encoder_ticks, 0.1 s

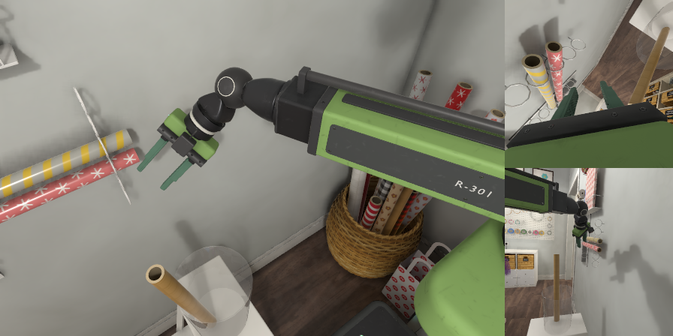R joints -26 46 36 -60 65, 616 425 1184, 23 68 -70, -67 -41 -62, 50. Torso joints 862. Camera 107 512 1719, 56 -37 -74, -56 -83 -2
1750,46,2461,1369,2785,50,862

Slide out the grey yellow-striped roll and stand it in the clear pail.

1797,65,2476,1378,2874,50,862
